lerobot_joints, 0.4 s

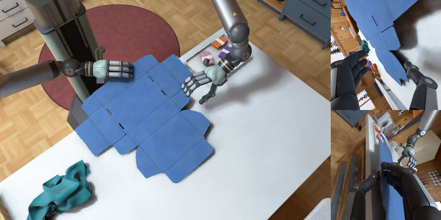R joints 34 34 -122 108 55 -9 56, 348 60 901, 59 78 -21, 47 -12 87, 0, tips 0 -14 143, 23 -1 144, 0 3 145, -23 7 147. L joints 72 35 -111 50 -32 62 8, 616 180 908, -11 -83 -54, 39 46 -79, 87, tips 0 53 145, 23 -52 147, 0 -52 147, -23 -52 147. Torso joints 855. Base. Camera 1003 -242 1841, -39 28 -88, 64 77 -4
{"right_j1.pos": 33.9, "right_j2.pos": 34.0, "right_j3.pos": -122.2, "right_j4.pos": 107.6, "right_j5.pos": 55.2, "right_j6.pos": -8.6, "right_j7.pos": 56.0, "right_grip.pos": 0, "right_thumb_x.pos": 0.0, "right_thumb_y.pos": -13.7, "right_thumb_z.pos": 143.4, "right_index_x.pos": 23.0, "right_index_y.pos": -0.5, "right_index_z.pos": 143.5, "right_middle_x.pos": 0.0, "right_middle_y.pos": 3.0, "right_middle_z.pos": 144.9, "right_ring_x.pos": -23.0, "right_ring_y.pos": 6.8, "right_ring_z.pos": 146.7, "left_j1.pos": 71.5, "left_j2.pos": 35.3, "left_j3.pos": -110.9, "left_j4.pos": 49.9, "left_j5.pos": -31.7, "left_j6.pos": 62.1, "left_j7.pos": 8.2, "left_grip.pos": 69, "left_thumb_x.pos": 0.0, "left_thumb_y.pos": 53.2, "left_thumb_z.pos": 145.2, "left_index_x.pos": 23.0, "left_index_y.pos": -51.8, "left_index_z.pos": 146.8, "left_middle_x.pos": 0.0, "left_middle_y.pos": -51.8, "left_middle_z.pos": 146.8, "left_ring_x.pos": -23.0, "left_ring_y.pos": -51.8, "left_ring_z.pos": 146.8, "t1.pos": 855.4, "forward.pos": 0.0, "left.pos": 0.0, "turn_left.pos": 0.0}

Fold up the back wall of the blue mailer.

{"right_j1.pos": 34.6, "right_j2.pos": 35.3, "right_j3.pos": -121.6, "right_j4.pos": 110.0, "right_j5.pos": 54.3, "right_j6.pos": -8.5, "right_j7.pos": 57.7, "right_grip.pos": 0, "right_thumb_x.pos": 0.0, "right_thumb_y.pos": -2.7, "right_thumb_z.pos": 139.0, "right_index_x.pos": 23.0, "right_index_y.pos": -2.1, "right_index_z.pos": 142.7, "right_middle_x.pos": 0.0, "right_middle_y.pos": -3.2, "right_middle_z.pos": 142.0, "right_ring_x.pos": -23.0, "right_ring_y.pos": -4.0, "right_ring_z.pos": 142.3, "left_j1.pos": 71.5, "left_j2.pos": 35.3, "left_j3.pos": -110.8, "left_j4.pos": 49.8, "left_j5.pos": -31.8, "left_j6.pos": 62.0, "left_j7.pos": 8.3, "left_grip.pos": 70, "left_thumb_x.pos": 0.0, "left_thumb_y.pos": 53.3, "left_thumb_z.pos": 145.1, "left_index_x.pos": 23.0, "left_index_y.pos": -51.7, "left_index_z.pos": 146.8, "left_middle_x.pos": 0.0, "left_middle_y.pos": -51.7, "left_middle_z.pos": 146.8, "left_ring_x.pos": -23.0, "left_ring_y.pos": -51.7, "left_ring_z.pos": 146.8, "t1.pos": 855.4, "forward.pos": 0.1, "left.pos": 0.1, "turn_left.pos": 0.0}
